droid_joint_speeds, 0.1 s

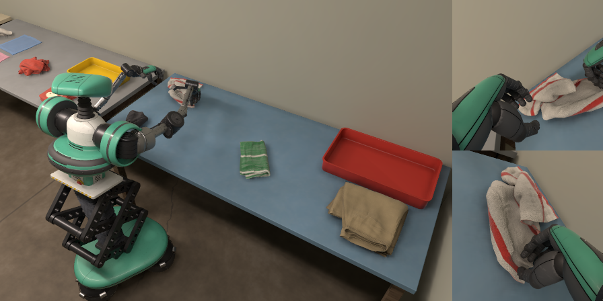R joints 87 8 -52 37 61 -59 -14, 760 -71 17, -1 3 -100, 84 54 1, 15, tips 15 30 125, 21 59 126, 4 60 125, -13 58 122, -28 60 109. L joints 61 18 -22 93 23 -70 18, 712 124 143, 36 -15 -92, -91 15 -38, 35, tips 15 -22 124, 21 -72 125, 4 -72 125, -12 -73 122, -27 -74 109. Torso joints 147. Base. Camera -672 -1183 1296, 62 38 -68, 50 -87 -3

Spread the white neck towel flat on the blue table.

[-0.05, 0.07, 0.00, 0.14, -0.02, -0.03, 0.06, 0.94, 0.001, 0.018, 0.000, 0.000, 0.000, 0.000, 0.000, 0.000, 0.000, 0.000, -0.016, 0.000, -0.001, -0.017, 0.000, 0.00, 0.00, 0.00, 0.00, 0.00, 0.00, 0.00, 0.63, 0.000, 0.000, 0.000, 0.000, 0.000, 0.000, 0.000, 0.000, 0.000, 0.000, 0.000, 0.000, 0.000, 0.000, 0.000, 0.000, 0.000, 0.000, 0.00]
